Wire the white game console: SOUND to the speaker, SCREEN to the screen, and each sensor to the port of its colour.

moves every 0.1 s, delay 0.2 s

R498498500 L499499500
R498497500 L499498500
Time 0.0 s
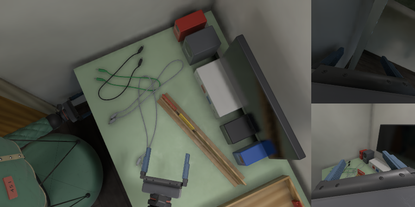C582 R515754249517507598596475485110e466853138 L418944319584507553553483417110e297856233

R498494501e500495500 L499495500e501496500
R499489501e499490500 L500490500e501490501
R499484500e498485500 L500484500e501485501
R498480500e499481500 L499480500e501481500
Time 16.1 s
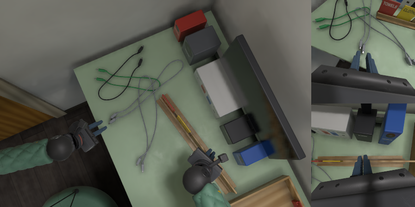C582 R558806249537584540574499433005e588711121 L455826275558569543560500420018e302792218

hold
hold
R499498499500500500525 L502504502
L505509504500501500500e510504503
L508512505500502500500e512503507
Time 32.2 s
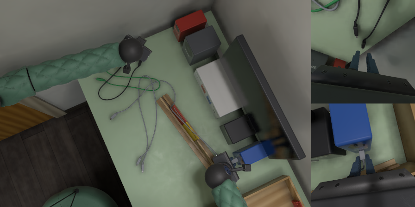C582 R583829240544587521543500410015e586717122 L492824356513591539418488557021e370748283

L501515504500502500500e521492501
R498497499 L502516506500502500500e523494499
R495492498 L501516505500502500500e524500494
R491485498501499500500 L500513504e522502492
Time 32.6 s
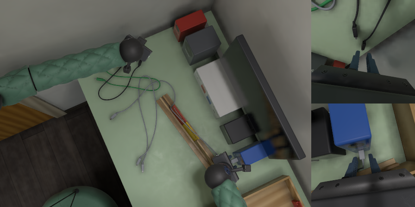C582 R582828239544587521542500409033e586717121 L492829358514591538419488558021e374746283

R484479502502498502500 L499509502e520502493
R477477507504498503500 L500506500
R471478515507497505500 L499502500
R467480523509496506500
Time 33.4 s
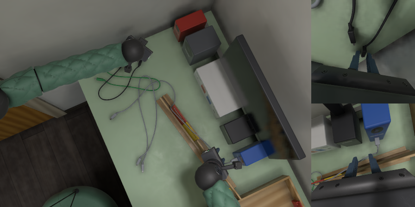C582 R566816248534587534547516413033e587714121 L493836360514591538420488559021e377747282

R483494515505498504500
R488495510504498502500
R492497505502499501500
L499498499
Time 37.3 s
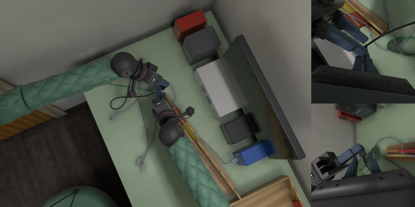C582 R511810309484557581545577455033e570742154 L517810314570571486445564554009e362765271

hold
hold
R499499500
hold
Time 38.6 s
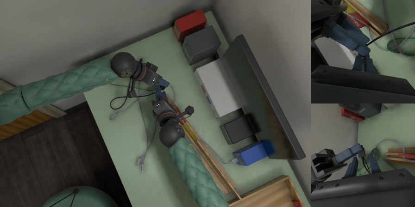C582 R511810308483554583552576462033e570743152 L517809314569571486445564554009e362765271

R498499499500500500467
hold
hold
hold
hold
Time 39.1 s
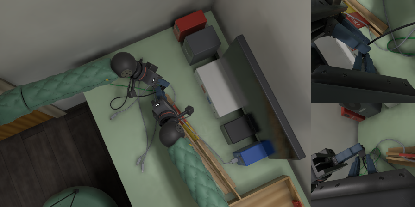C582 R510810308483554583552576462019e570743152 L517810314569571486445564554009e362765271

hold
L498498500500500500525
hold
hold
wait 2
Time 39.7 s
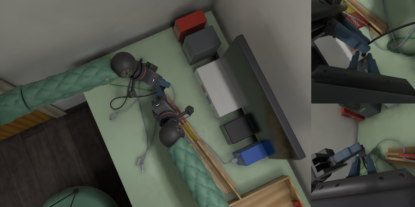C582 R511810308483554583552576462018e570743152 L517810314569571486445564554034e362765271

hold
L496495500
L490490501
R499498496499500499500 L486491501500499498500
R500498489497502498500 L486499499498496494500e491513490
R506498484494504496500 L492510498497494491500
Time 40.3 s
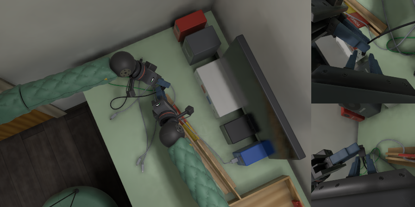C582 R511810308483554583552576461018e570742152 L515807314570571486445564554034e358765271

R515499483491505494500 L500516496497494491500
R524499483488507492500 L505516496498495492500
R529501481486508491500 L504514497498496494500
R531501480484508491500 L502509499499497496500
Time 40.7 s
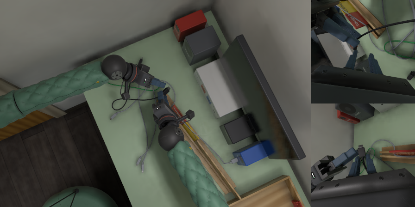C582 R515810302492562578555568451018e574737151 L513812313578562489449572547034e355772264

R532501479484509491500
R532502479484509490500
R531504478484509490500
R531506479485509490500
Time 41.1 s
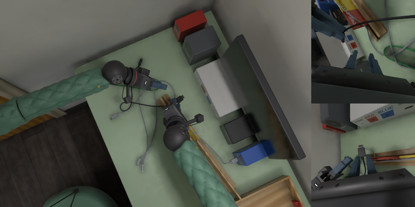C582 R529811294510578562555548432018e578729152 L514816313581558491451575544034e355774262

R529512480485509490500
R525518483485509490500
R520524487485509490500
R518525492486508492500
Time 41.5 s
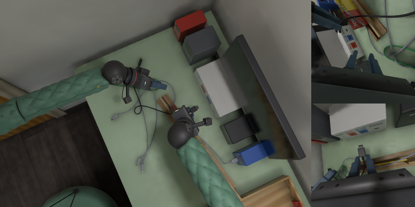C582 R541815286526586545551527419018e578726154 L514816313581558491451575544034e355774262

R519521497488507493500
R518515500492504495500
R515510503496502497500
R511505503
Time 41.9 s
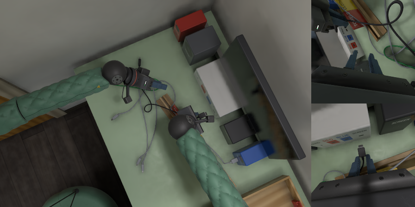C582 R551826283541588522543502410018e574729163 L514816313581558491451575544034e356774262

hold
R500498500
hold
hold
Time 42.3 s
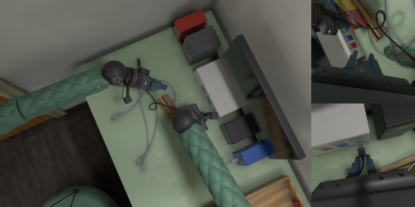C582 R555829284543588519542500409018e573729164 L514816313581558491451575544034e355774262

hold
R501499502500499500500
R503499503500498500500
R503499503e497499509
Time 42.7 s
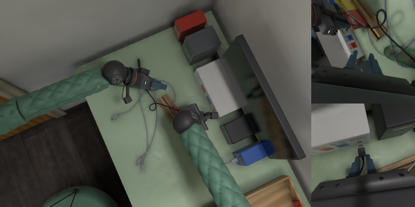C582 R555829285543588520542500409018e573729165 L514816313581558491451575544034e355774262

R502499501
hold
hold
R499498499
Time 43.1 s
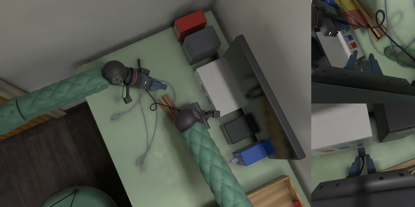C582 R557829286542588520543500410018e573728165 L514816313581558491451575544034e355774262

hold
R499498500
R501498501
R503498501
R504498501
R504498502501500499500
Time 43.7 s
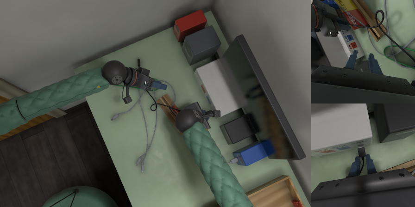C582 R557829286542588520543500410019e573728165 L514816313581558491451575544034e355774262

R505498502
R506498502
R507498502
R507498502
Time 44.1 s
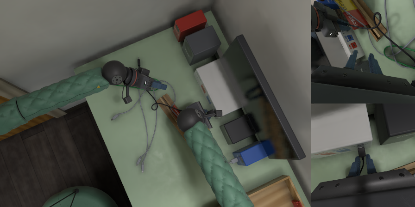C582 R559829286542588521543500410018e574728165 L514816313581558491451575544034e356774262

R509498503
R510498503
R511499503
R512499504
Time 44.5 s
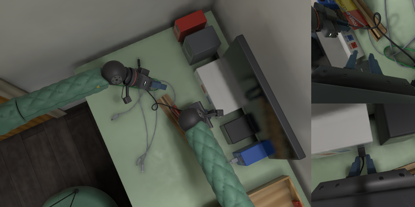C582 R559829286541589520544500410018e574728165 L514816313581558491451575544034e356774262

hold
hold
R508499503
R503499501
R500499501
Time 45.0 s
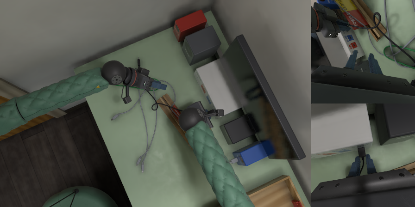C582 R559829286541589520544500410018e573728166 L514816313581558491451575544034e356774262

R498499500
R498499499
hold
hold
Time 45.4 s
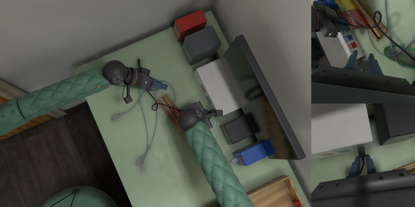C582 R559829287543588521543500410018e574728165 L515816313581558491451575544034e356774262

hold
R498498500500500500514 L491498496
L483498492
L475498488
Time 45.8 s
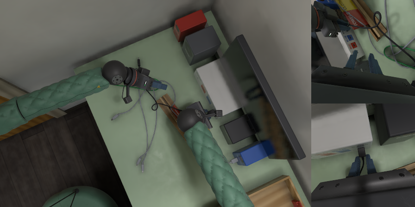C582 R559829287543588521543500410018e573728165 L514816313581558491451575544034e354775262

R497497499 L469498486
R494490498500499500500 L462499483e469507491
R490482497501497500500 L458499480
R485476498503493501500 L455499478
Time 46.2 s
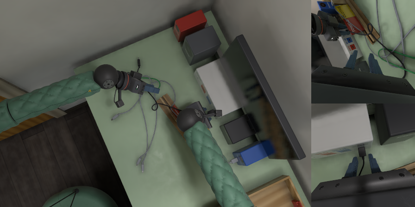C582 R558828286543588521543500410032e574728165 L503815308581558492451575544034e341777259

R483474499504489501500 L456498480
R480476504505485501500 L457499480
R478480508505483501500 L460499481
R476485512506482501500 L465500484
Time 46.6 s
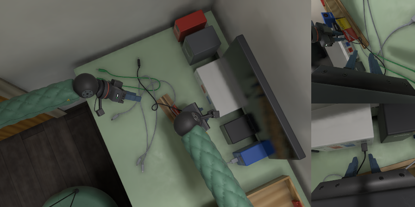C582 R552819286539587530554504416032e577724160 L485816299581558492451575545034e321777254

R475489515506482501500 L472499487
R474492516506482501500 L479499491e486500493
R473493516506482500500 L485499493
R473494515506482500500 L492499495
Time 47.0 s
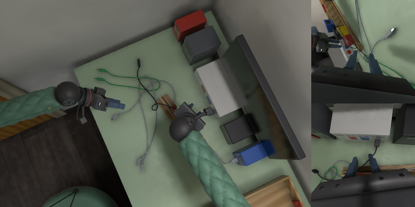C582 R542814292528584546574512434032e578722159 L472816293581558492451575544034e309776250

R472494515506481500500
R473495515505481500500
R472496515505481500500e496496516
R472497515505482500500
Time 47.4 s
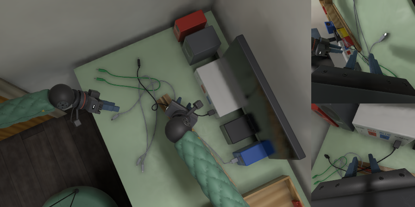C582 R531812298514580558589516457032e578722161 L469816291581558491451575544034e307776249

R472497514505482500500
R472497513505481499500
R472497514505481499500
R472498513505482500500
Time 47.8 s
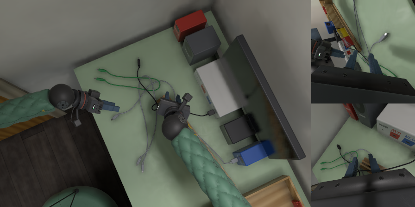C582 R521811304499577564596518480032e577720165 L469816292581558491451575544034e307776249

R473497513505482499500
R473498512504482499500
R471498513504481499500
R472498512504481499500
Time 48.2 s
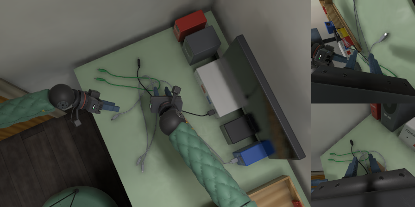C582 R508811311480571567598517511032e575715176 L469816292581558491451575544034e307776249

R472498512504482499500
R472497512504482499500
R471498511504481498500
R473498511503481498500
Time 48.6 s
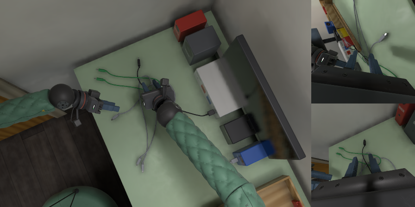C582 R497811316463568564591514538032e570701193 L469816292581558491451575544034e307776249

R473498510503481498500
R473497511503481498500e448459561
R472499509502481498500e453479548
R473500509502481498500e458493539
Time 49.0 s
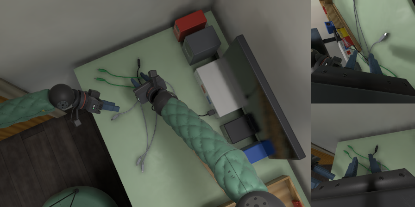C582 R486810322448565555578509562032e554680216 L469816292581558491451575544034e307776249

R474501508502481498500e462503533
R474501509502481498500e465509528 L501498499
R475501509502482498500e468514524
R474504509501481498500e468519521
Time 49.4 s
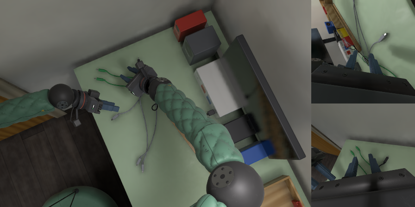C582 R474811326436565541558505582032e541677228 L469816292581558491451575544034e307776249

R475506508501481498500e469527520
R477510507501482498500e469530517
R480516504501483498500e469536515
R482520503501486499500e473543510
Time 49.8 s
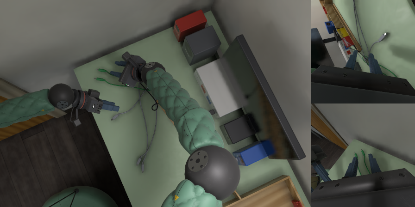C582 R464813330429567523533502594032e530684235 L469816292581558491451575544034e307776249

R484524501501490499500e478548505
R488523500500495499500e484544499
R492515500e488536498
R497508499
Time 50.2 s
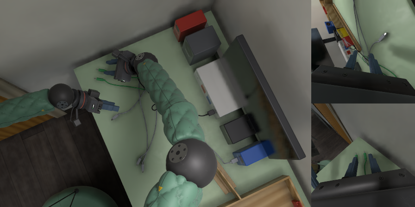C582 R456823332428568511515501599032e523698237 L469816292581558491451575544034e307777249

hold
hold
hold
hold
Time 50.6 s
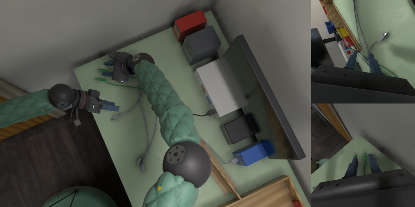C582 R455826332428568510515501599032e523702236 L469816292581558491451575544034e307776249

hold
R501498498
R502497498 L502499498
hold
L501498498
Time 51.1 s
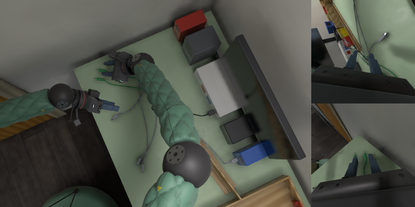C582 R455826332428568510515501599032e523702236 L469816292581558491451575544034e307776249

hold
hold
R496506500501501500500e492520498
R492513501501503500500e491531497
R490518501500505500500e489536496
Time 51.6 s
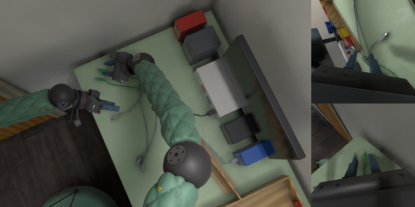C582 R455826332428568511515500599032e523703236 L469816292581558491451575544034e307776249

R490516502500505500500e487534497
R491514501
R494510500501501500500
R497504500
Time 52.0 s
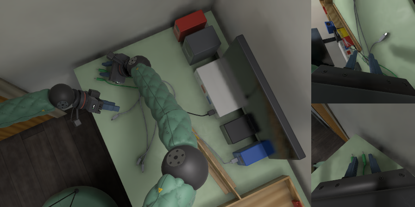C582 R451834334428568515521500598032e521713234 L469816292581558491451575544034e307777249

hold
hold
hold
R500498498500500500468
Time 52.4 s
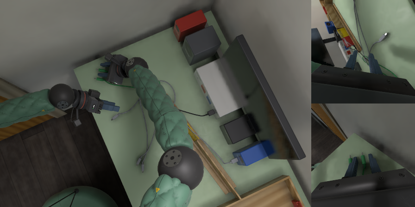C582 R449836334428568516521500598032e520714234 L469816292581558491451575544034e307777249

hold
hold
hold
hold
hold
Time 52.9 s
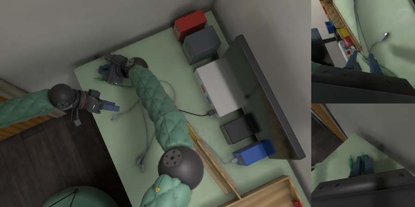C582 R449836334428568516521500598010e520714234 L469816292581558491451575544034e307777249

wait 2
R502489499500501500500
R503480499500503500500
R508477501500508500500
R511481501500512500500
R516485503501516500500
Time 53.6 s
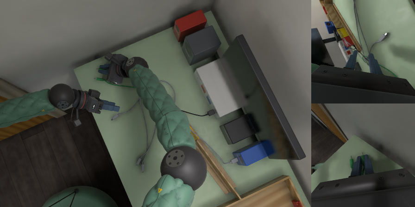C582 R450831334429568518524500597010e525709233 L469816292581558491451575544034e307777249

R517489504501518501500
R519492504500519501500
R521493504500520500500
R521494503500520500500
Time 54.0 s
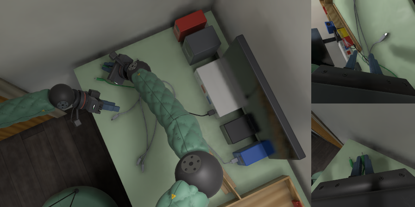C582 R456826336435568534546500589010e534704229 L469816292581558491451575544034e307777249

R521496503500520500500
R521497503500520500500
R521497503500519500500
R522497503500519500500
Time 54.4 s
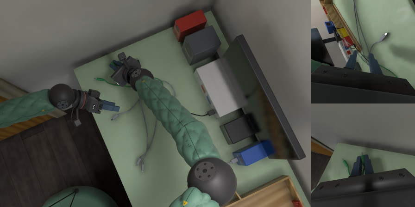C582 R465825338447568551570500571010e539701226 L469816292581558491451575544034e307776249

R521497503500519500500
R522498503500519500500
R522498502500519500500e500507498
R522498501501520500500e499509499
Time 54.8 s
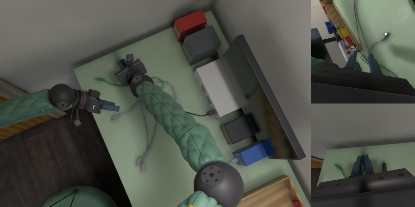C582 R473824340462568562585500552010e541700224 L469816292581558491451575544034e307776249

R523498501501520500500e499508498
R522498501500519499500e496507501
R522498501500519499500e494507503
R522499501500519500500e493508504
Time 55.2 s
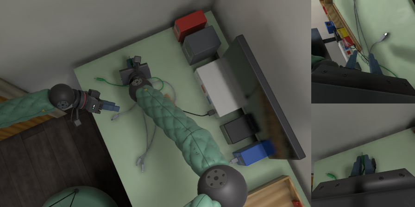C582 R484824341483568572597500523010e544701222 L469816292581558491451575544034e307776249

R522499501500519500500
R523498500500520500500
R522498500500520500500
R522498500500519500500
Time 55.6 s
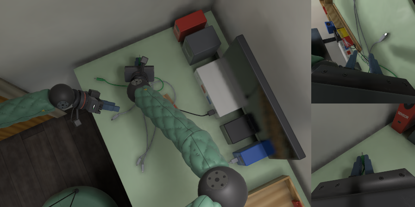C582 R493824343504568573600500495010e544703222 L469816292581558491451575544034e307776249

R522498500500519500500 L501499500
R522498499500519500500 L503498505500498502500
R521499499500519500500 L506497511500496505500
R523498499500520500500 L509497517500493509500
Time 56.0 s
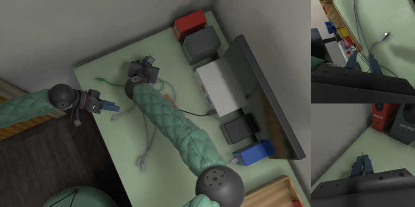C582 R502824343523568569594501467010e542705222 L469816292581558491451575544034e308776250

R522499499500520500500 L510497521500492511500
R522499498500519499500 L511496524501490513500
R521499498500519499500 L512495525501489514500
R521498499500520500500 L510496523501490513500
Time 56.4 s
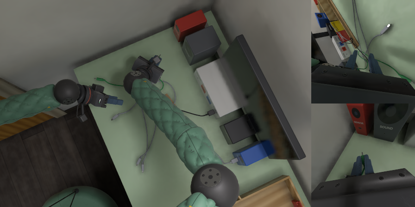C582 R511824343542568560582501442010e539709224 L473815300573568499438568538034e316775255

R521499498500520500500e480514510 L508496519501492511500
R520499499500519500500e479514510 L505496514501494508500
R519500500500518500500e477515510 L504497509500496505500
R519501500500516500500 L502498504500498503500
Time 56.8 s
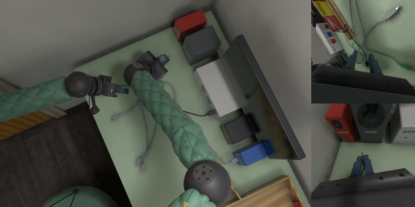C582 R520824343557568545562500421010e534712226 L477814310560579509422556530034e325773260

R520502500500513499500
R517504502500508500500
R515504503501504500500
R510501502
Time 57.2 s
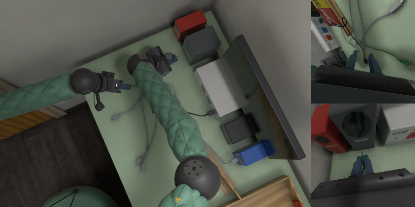C582 R528826344566568532544500410010e529716228 L477814312557582510420553527034e327773261

hold
hold
hold
hold
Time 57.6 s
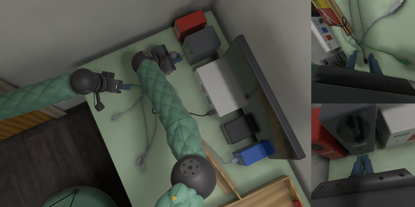C582 R531827346566568531542501409010e528717228 L477814312557582510420553528034e327773261

R501498498499501500500
hold
R502498499499501500500
R503498500
R504498501
